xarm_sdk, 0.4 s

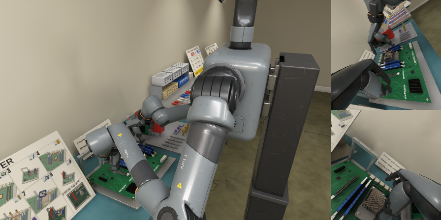R 474 -22 116, 0 1 -100, 100 -5 0, 71, tips 16 -13 122, 29 105 124, 6 43 79, -13 40 66. L 432 171 117, 0 0 -100, -46 89 0, 0, tips 17 -36 124, 24 -56 125, 6 -44 75, -13 -40 67. Base. Camera -33 741 702, 37 -83 -43, -91 -41 0
right.set_servo_cartesian([473.8, -22.2, 116.1, -179.8, -0.8, 87.0])
right.set_gripper_position(628)
right.move_thumb(16.5, -13.1, 121.7)
right.move_index(29.0, 105.4, 123.6)
right.move_middle(5.6, 43.2, 79.1)
right.move_ring(-13.1, 40.3, 66.2)
left.set_servo_cartesian([432.2, 171.5, 117.0, 180.0, -0.1, -152.9])
left.set_gripper_position(0)
left.move_thumb(17.0, -36.1, 124.0)
left.move_index(24.3, -56.3, 125.1)
left.move_middle(5.6, -43.9, 75.4)
left.move_ring(-13.1, -40.2, 67.0)
base.move(0.0, 0.0, 0.0)

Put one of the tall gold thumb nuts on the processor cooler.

right.set_servo_cartesian([466.9, -38.3, 115.0, -179.8, -0.8, 93.8])
right.set_gripper_position(477)
right.move_thumb(16.5, -1.9, 123.8)
right.move_index(26.9, 89.0, 125.0)
right.move_middle(5.6, 43.6, 75.4)
right.move_ring(-13.2, 40.6, 66.0)
left.set_servo_cartesian([432.1, 171.6, 117.0, 180.0, -0.1, -152.9])
left.move_index(24.4, -56.1, 125.1)
left.move_middle(5.6, -43.9, 75.7)
left.move_ring(-13.1, -40.0, 67.4)
